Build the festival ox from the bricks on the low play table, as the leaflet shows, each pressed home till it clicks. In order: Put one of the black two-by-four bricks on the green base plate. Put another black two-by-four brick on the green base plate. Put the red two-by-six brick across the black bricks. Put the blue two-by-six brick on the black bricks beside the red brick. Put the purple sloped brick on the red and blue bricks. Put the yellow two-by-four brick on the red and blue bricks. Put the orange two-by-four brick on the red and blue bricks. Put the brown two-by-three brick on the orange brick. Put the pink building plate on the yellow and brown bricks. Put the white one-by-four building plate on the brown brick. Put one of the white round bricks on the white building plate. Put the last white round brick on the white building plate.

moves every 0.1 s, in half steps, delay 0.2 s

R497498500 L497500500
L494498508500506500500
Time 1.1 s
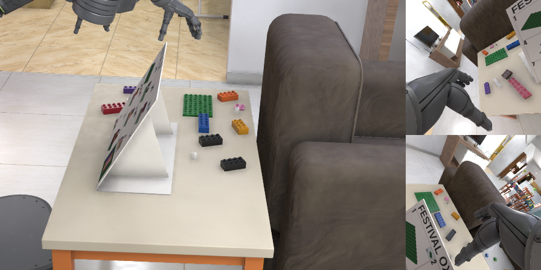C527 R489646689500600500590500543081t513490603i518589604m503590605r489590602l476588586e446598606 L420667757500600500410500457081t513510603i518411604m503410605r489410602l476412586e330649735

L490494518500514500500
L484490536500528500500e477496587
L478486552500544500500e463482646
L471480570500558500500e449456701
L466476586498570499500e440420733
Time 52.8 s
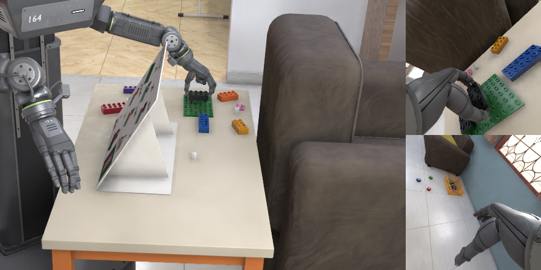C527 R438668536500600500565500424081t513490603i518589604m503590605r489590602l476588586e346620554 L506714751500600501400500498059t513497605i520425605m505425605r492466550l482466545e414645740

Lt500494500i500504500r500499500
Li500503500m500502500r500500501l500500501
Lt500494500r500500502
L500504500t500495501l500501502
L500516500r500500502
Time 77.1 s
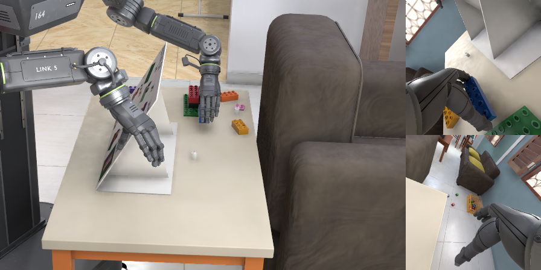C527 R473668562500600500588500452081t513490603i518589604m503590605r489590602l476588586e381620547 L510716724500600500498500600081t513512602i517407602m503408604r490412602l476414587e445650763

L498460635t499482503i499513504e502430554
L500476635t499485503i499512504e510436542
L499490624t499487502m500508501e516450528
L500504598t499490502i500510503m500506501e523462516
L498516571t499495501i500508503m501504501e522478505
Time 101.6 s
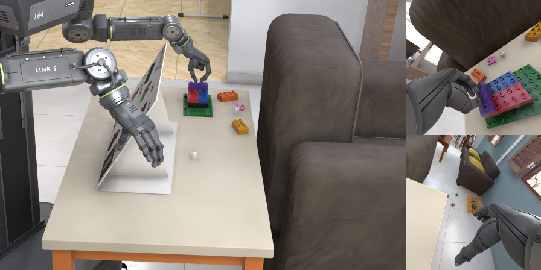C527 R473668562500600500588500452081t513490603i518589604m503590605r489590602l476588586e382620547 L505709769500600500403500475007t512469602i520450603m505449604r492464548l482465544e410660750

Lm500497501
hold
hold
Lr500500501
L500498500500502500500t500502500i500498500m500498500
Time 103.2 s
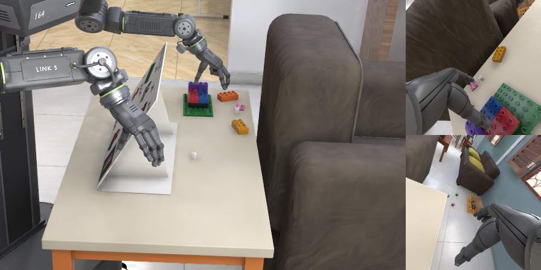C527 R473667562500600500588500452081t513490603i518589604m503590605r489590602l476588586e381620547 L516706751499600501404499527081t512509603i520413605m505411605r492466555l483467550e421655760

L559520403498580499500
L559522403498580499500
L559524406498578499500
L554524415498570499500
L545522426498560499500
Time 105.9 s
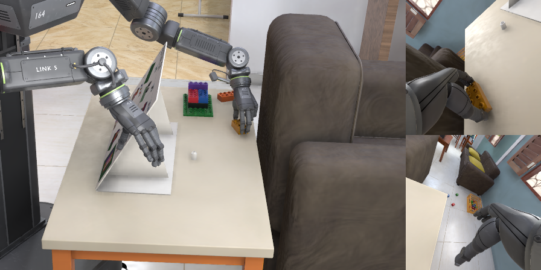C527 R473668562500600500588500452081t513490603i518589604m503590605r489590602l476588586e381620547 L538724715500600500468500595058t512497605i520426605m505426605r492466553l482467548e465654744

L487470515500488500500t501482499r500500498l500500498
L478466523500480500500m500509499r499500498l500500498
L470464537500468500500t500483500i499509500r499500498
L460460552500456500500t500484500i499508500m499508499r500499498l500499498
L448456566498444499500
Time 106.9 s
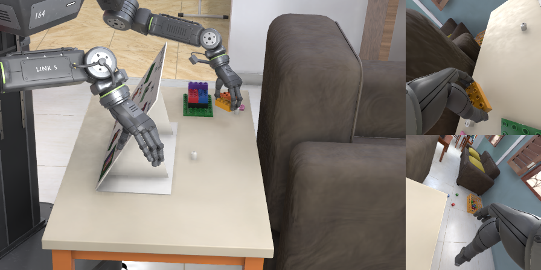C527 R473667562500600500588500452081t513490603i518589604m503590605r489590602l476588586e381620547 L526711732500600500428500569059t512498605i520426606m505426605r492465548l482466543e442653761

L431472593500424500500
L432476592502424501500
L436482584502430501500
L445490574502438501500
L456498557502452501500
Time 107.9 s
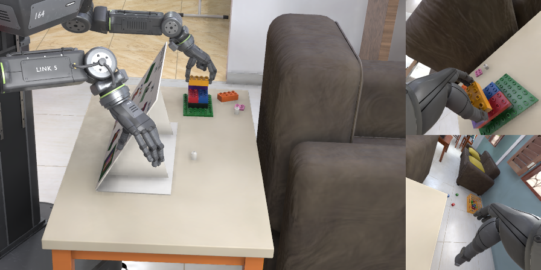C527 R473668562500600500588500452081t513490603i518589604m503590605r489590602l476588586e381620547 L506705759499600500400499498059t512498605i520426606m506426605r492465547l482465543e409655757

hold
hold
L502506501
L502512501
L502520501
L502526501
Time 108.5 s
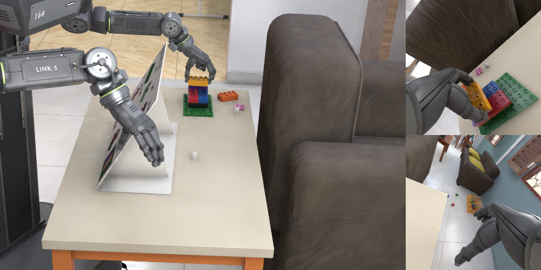C527 R473668562500600500588500452081t513490603i518589604m503590605r489590602l476588586e381620547 L506706759499600500400499497059t512498605i520426606m506426605r492465547l482465543e409655757

L500526503t502484500r499499499
L500524503
L499518504
L499512502
L499508502
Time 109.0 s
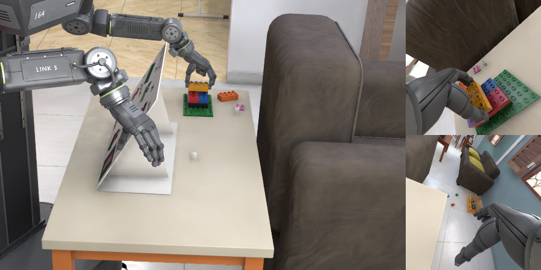C527 R473668562500600500588500452081t513490603i518589604m503590605r489590602l476588586e381620547 L506711760499600500400499497059t513498605i520426606m506426605r491464547l482465543e410656756

hold
hold
Lt500484500m499507499
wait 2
Lt500475498i499512500m500511499
Lt501467495i499516498m500515497
Lt501466495
Li499517498m500516497
L499504502i499517499
L499510502t500466494
L499514502
L499520502
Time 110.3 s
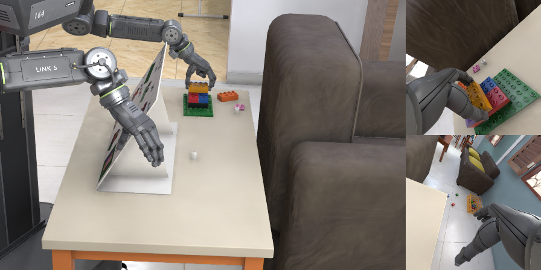C527 R473668562500600500588500452081t513490603i518589604m503590605r489590602l476588586e381620547 L506712760499600500400499497058t513497605i520427605m505427605r491464547l482465543e410657756

L499524502
L499528502
L499530502t502466495
hold
hold
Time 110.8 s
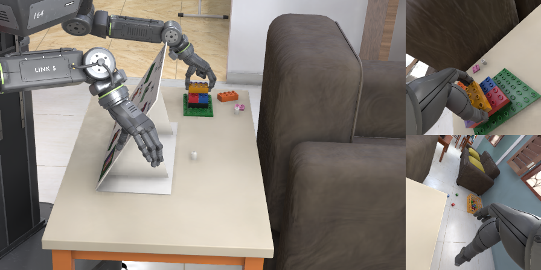C527 R473668562500600500588500452081t513490603i518589604m503590605r489590602l476588586e381620547 L506713760500600500400500497058t513498604i520427605m505427605r491464547l482465543e411657755

hold
hold
L497510500t501482500i499508500m500508500
L496500502t500499500i500500501m500501500
L496498502t500501500i500499500m500499500
L499496502t500501500i500499500m500499500
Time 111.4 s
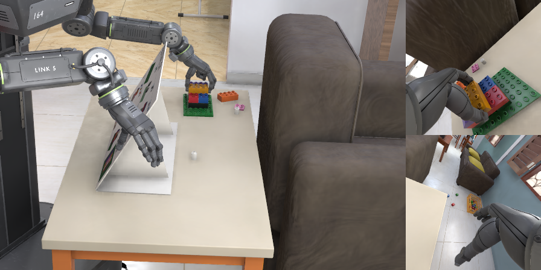C527 R473668562500600500588500452081t513490603i518589604m503590605r489590602l476588586e382620547 L506714760500600500400500497058t513498604i520427605m505427604r491464547l482465543e411657755

L497494500t500502500i500499500m500499500
L497492500t500502500i500498500m500498500
L499486502t500507500i500491500m500491500r500501503l500500502
L499478502t500510499i500489500m500486501l500501502
L503470503r500501506l501502505
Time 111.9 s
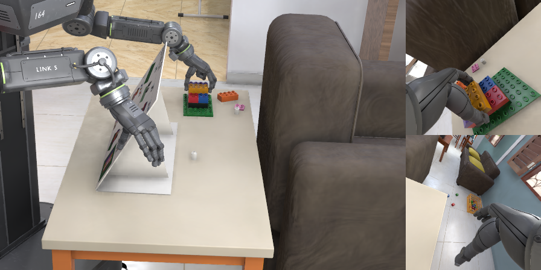C527 R473667562500600500588500452081t513490603i518589604m503590605r489590602l476588586e381620547 L506713760499600500400499497064t512501604i520424606m505425605r491464547l482465543e410657755

L509462505500496500500t500503499i500495499m500494500r500501504l500501503e503502500
L523452513501488498500i500497499r500500503
L542444524500478497500r500500502l500500501
L568446537501464498500
L591460549500452500500l501500501
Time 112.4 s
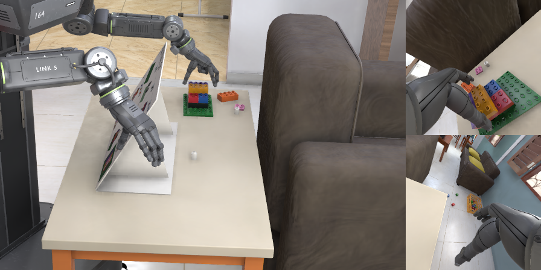C527 R473668562500600500588500452081t513490603i518589604m503590605r489590602l476588586e381620547 L508707761499600500400499495081t512510603i520412605m506411605r491466553l482467547e411657756

L599492553500448500500r500500501l501500501
L595526552501450498500l500500501
L575560541501460498500l500500501
L551580529501472498500r500501501l500500501
L530580517501484498500
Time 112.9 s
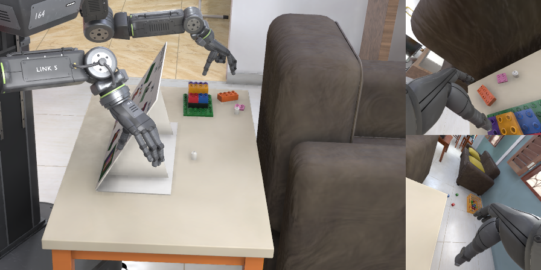C527 R474668562500600500588500452081t513490603i518589604m503590605r489590602l476588586e381620547 L524702769499600499406499467081t512510603i520413605m506410605r491466555l482467549e428661753

L515566507
L504542501
hold
hold
hold
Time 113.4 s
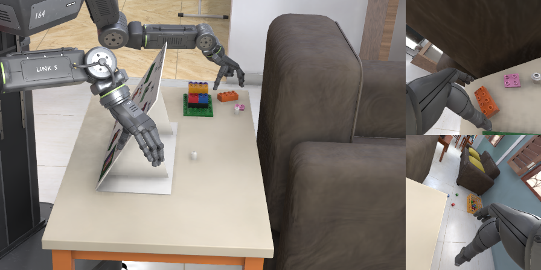C527 R473668562500600500588500452081t513490603i518589604m503590605r489590602l476588586e381620547 L531716773500600499411500455081t512510603i520412605m506410605r491466556l482467550e437663747

L499500502
hold
hold
L498520499t500495501i500502500m500502500
L500538497t500490501i500507500m500507500
L500544497t500491501i500511500m500512500
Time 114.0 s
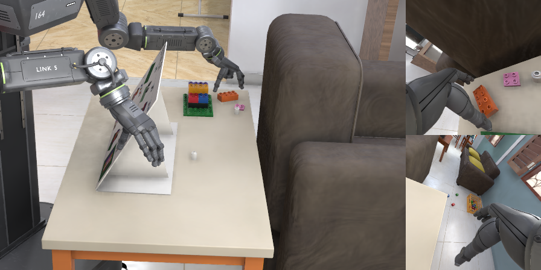C527 R473668562500600500588500452081t513490603i518589604m503590605r489590602l476588586e381620547 L531717773500600500411500455081t512510603i520413605m506411605r491466556l482467550e437663747

L498534499t500493500i500509499m500512500
Lt500494500i500502499m500505500
Lt500497500i500501500
Lt500491501i500504501m500503500r500500499
Lt501486501i500508501m500506500r500500497l501500498
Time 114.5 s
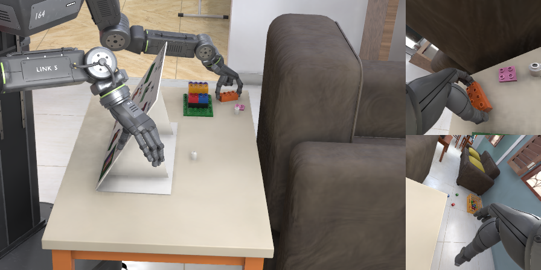C527 R473668562500600500588500452081t513490603i518589604m503590605r489590602l476588586e381620547 L531724773500600500411500455062t513498604i520424605m505423605r491466556l482467550e439664746

hold
Lt501487500i500508500m500506500
Lt501484499i499509500m500507499r500500498l501500498
L500490500r500500498
L500480500r500500498l500500498
L497466500t500486500i500508500m500506500r500500498l500500498
L496454499t500488500i500507500m500505500r500500498
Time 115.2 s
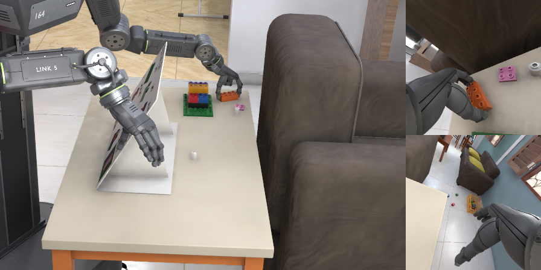C527 R473668562500600500588500452081t513490603i518589604m503590605r489590602l476588586e381620547 L531724773500600500411500455059t513496605i520425606m506425605r492467552l483467547e439664745

L489438494502504501500t500489500i500506500m500504500r500500498l500500498
L480424483502508501500r500499498
L461418465500520500500t501490500l500499499
L438420446500530500500r500499499
L415438430499542502500
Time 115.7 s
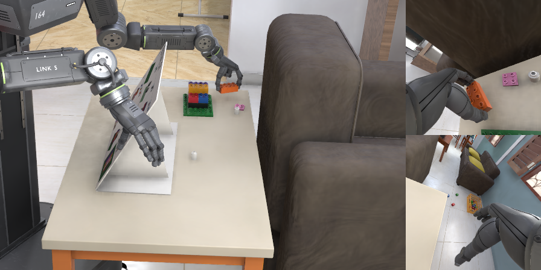C527 R473668562500600500588500452081t513490603i518589604m503590605r489590602l476588586e381620547 L530714772500600501410500457059t512497605i520425605m506424605r492467549l482467544e435663747

L404460418499546502500r500499499l500499499
L406484420499546502500i499505500m499504500
L415504427499542502500
L434514445499532502500r499499499
L454518462499524502500
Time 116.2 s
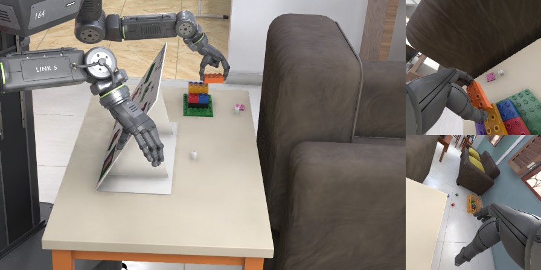C527 R473668562500600500588500452081t513490603i518589604m503590605r489590602l476588586e381620547 L515703759500600501402500480060t513497605i520425605m506424605r492465547l482465543e418661752

L472514477
hold
hold
L497502500
hold
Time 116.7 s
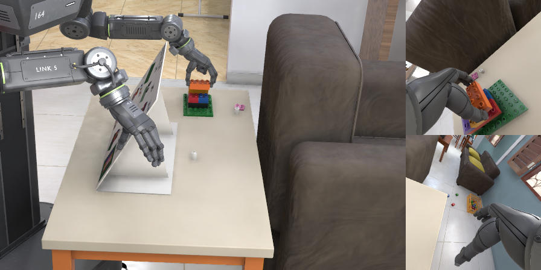C527 R473668562500600500588500452081t513490603i518589604m503590605r489590602l476588586e381620547 L506705751499600501400499496060t513497605i519425605m505424606r491464547l482465542e409658752

hold
L499504502
L499510502500502500500
L499518502t500491500
L497524500
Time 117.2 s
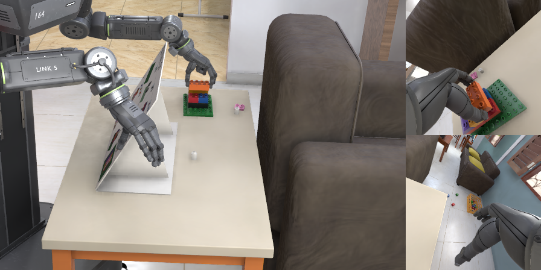C527 R473668562500600500588500452081t513490603i518589604m503590605r489590602l476588586e381620547 L506706751499600501400499497060t513497605i519425605m505424606r491464547l482465542e409658753

L497526503
L497522503
L497518503
L499512502
L499506502i500505500m501503499
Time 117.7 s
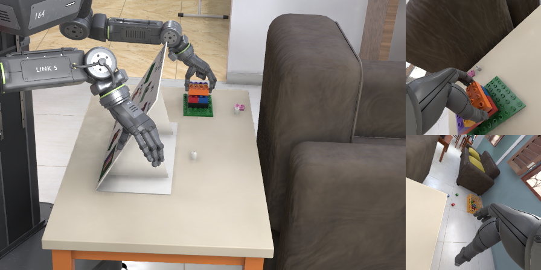C527 R473668562500600500588500452081t513490603i518589604m503590605r489590602l476588586e381620547 L506711752499600501400499497060t513497605i519425605m505424606r491464547l482465542e409659752

L499504502
Lt499491500
Lt500492500r500500501l500500501
Li500504500m500502500
Lt500493500
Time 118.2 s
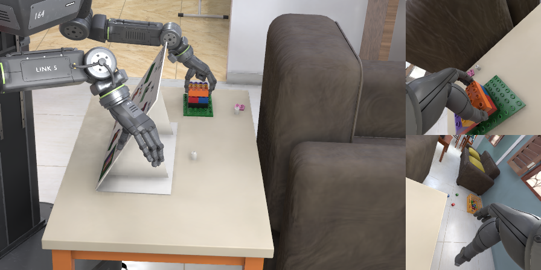C527 R473668562500600500588500452081t513490603i518589604m503590605r489590602l476588586e381620547 L506712752499600501400500497060t512497604i520425605m506424605r491464547l482465542e409659752

Lt501490500i500505500m500503500r500500501l501501501
Lt501480499i499510500m499508500
Lt502468496i499516500m499514499
Lt503465494i499518499m499515498l500499500
Lt503464493i499519498m500517497r500499499l500499499
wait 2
L499508502r500500499
L499512502
L499518502
L499522502
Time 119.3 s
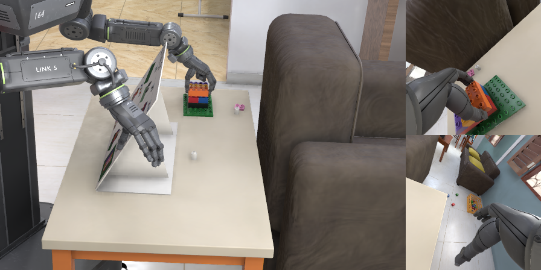C527 R473668562500600500588500452081t513490603i518589604m503590605r489590602l476588586e381620547 L506712752499600501400500497058t512496605i520426605m506425605r491464548l482465543e409659752

L499526502
L497530500
hold
hold
hold
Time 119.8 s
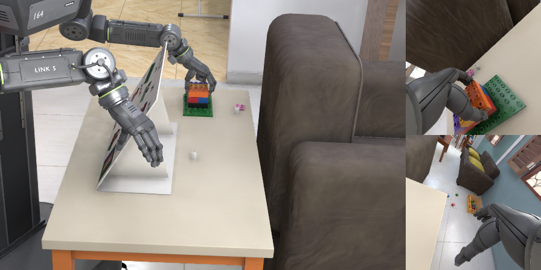C527 R473668562500600500588500452081t513490603i518589604m503590605r489590602l476588586e381620547 L506713752500600501400500497058t512496604i520426605m506426604r491464547l482465543e410659751

L497510500t502472497i499514500m499512499
L497500500t501490500i500505500m500504500
L497498503t500501500i500499500m501500500
L499498502t500502500m501499500
L499496502t500502500i500499500m500499500
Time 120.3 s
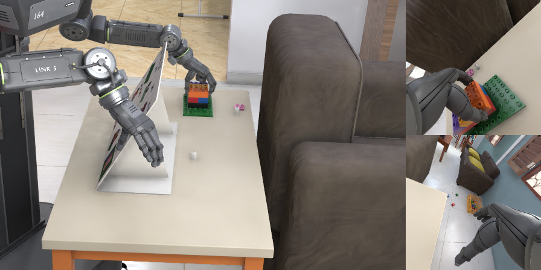C527 R473668562500600500588500452081t513490603i518589604m503590605r489590602l476588586e381620547 L506713752500600501400500497059t512497604i520425605m505425604r491464547l482465543e409659751

L497494500t500502500i500498500m500498500
L497486500t500505500i500495500m500495500r500501501l500500501
L497478500t500508500i500493501m500491501r500500503l500500502
L497468500500504500500t500505500r500501504l500501503
L494462501500510500500i500496500m499497500r500501502l501502504
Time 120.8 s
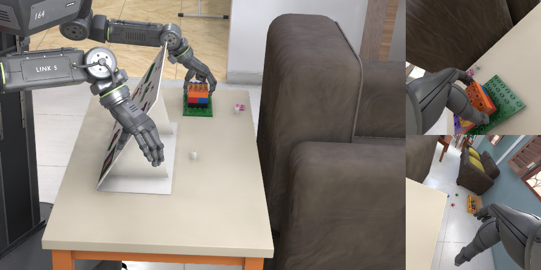C527 R473667562500600500588500452081t513490603i518589604m503590605r489590602l476588586e381620547 L506712752499600501400499497070t512503604i520421605m506421605r491465548l481465543e409659752

L483462499500526500500t501499500i500499500r500502503l500501502
L471468497498546499500r500501503l500500501
L460476495498566499500r500501503l500500501
L451486493497580500500
L447494492499588502500r500500502l500500501e504406586
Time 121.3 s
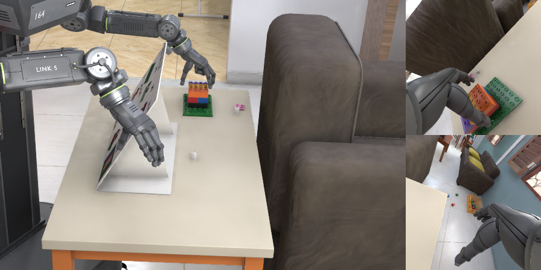C527 R473668562500600500588500453081t513490603i518589604m503590605r489590602l476588586e381620547 L503705751500600501401500513078t513506604i520416606m505416605r491466553l481466547e407654758

L442500491499594502500l501500501e507434558
L442504491498596499500e511456537
L442506491497596497500l500500501e517468527
L442510491496596499500l500500501e524474525
L442512491497596500500
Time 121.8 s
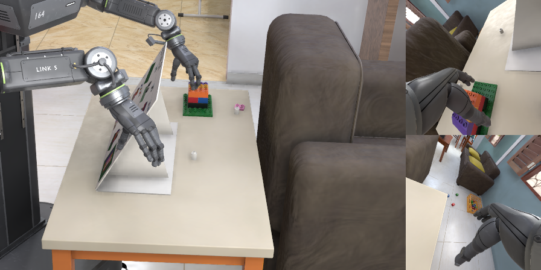C527 R473668562500600500588500452081t513490603i518589604m503590605r489590602l476588586e381620547 L493705750500600502427499568078t513506604i520416606m505416605r492466555l482467549e407639772

L442514491497598500500
L441516493498598499500
L443516494497598500500
L441518493499598502500e553474523
L442520491499596502500e556472523
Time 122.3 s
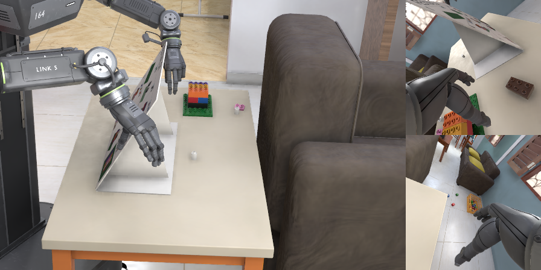C527 R473668562500600500588500452081t513490603i518589604m503590605r489590602l476588586e381620547 L481708748501600500484500599078t513506604i520416606m505416605r492466556l482467550e412635777

L442522491500596500500e563466524
L444524493500596500500e573460524
L443524494500594500500e579458521
L447524495499586502500e578462515
L453522495500576503500e575466510
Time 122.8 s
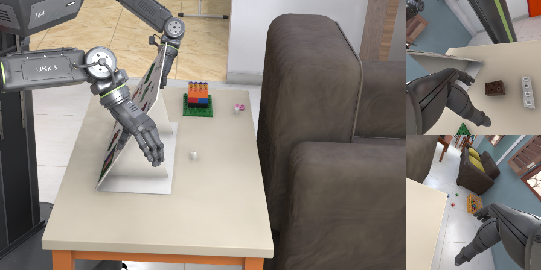C527 R473668562500600500588500452081t513490603i518589604m503590605r489590602l476588586e381620547 L471712746501600500548500588078t513506604i520416606m505416605r492466556l482467550e423629781

L464520496500560503500e561478504
L473518498500544500500e544490500
L483512499500526500500
hold
hold
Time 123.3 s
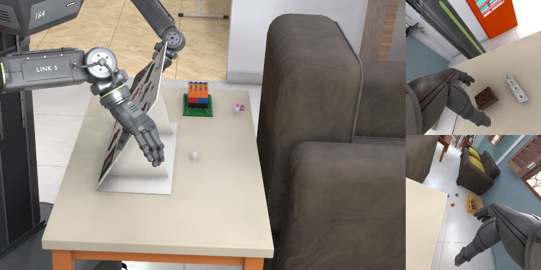C527 R473668562500600500588500452081t513490603i518589604m503590605r489590602l476588586e381620547 L463717745500600500582500558078t513506604i520416606m505416605r492466556l482467550e436623783

hold
hold
L504518498t500496500i500502500m500503500
L505534497500498500500t500490500i500508500m500509500
L505538497t500487500i500511499m500513500
L503530497t500488500i500510499m500512500e512518489
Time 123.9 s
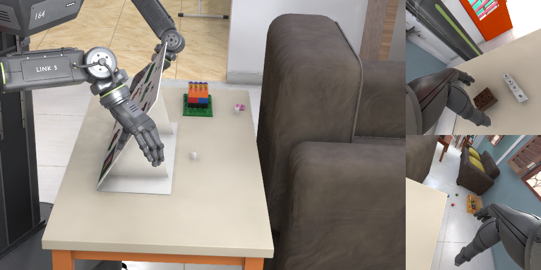C527 R473668562500600500588500452081t513490603i518589604m503590605r489590602l476588586e381620547 L462718745500600500584500555076t513505604i520416606m505416605r492466556l482467550e438623783

L500516500t500487500i500511500m500512500
Lt500487500i500513500m500512500
Lt500499500i500503500m500502500
Lt500492498i500504499m500503499r500500499
Lt499500500i500502500m500502500r500499500
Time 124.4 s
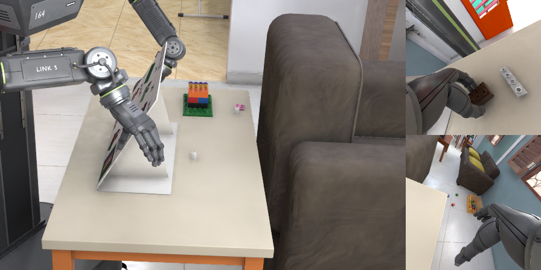C527 R473668562500600500588500452081t513490603i518589604m503590605r489590602l476588586e381620547 L463723744500600500583500556037t513485605i520435605m505436605r492466556l482467550e440627781

Lt500497500i500504500m500504500r500499500
Lt500499501i500504501m500504501
Lt501490498i500504499m500504499r500500499
L500498500500498500500t502479494i499509498m500509497r500500497l500500498
L504490501500490500500t502476492i499510497m500510496l501500498
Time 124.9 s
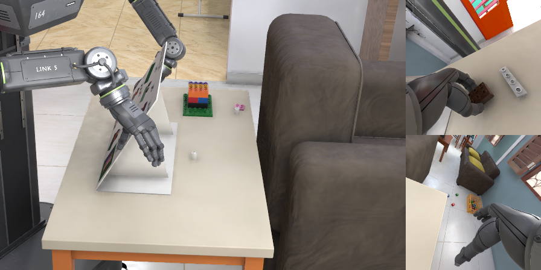C527 R473668562500600500588500452081t513490603i518589604m503590605r489590602l476588586e381620547 L463723744500600500583500556030t512482604i520439605m505440605r492466555l482467550e440627781

L512482502500480500500t501481495i499509498m500509497
L519474502500466500500t501483495i499510498r500500498l501500498
L527468504500452500500t501485496i499509498r500500498
L536464506500434500500t501487497i499507499m500507498r500500498l500500498
L543462507500422500500t501489497i500505499m500506498r500500498l500500498
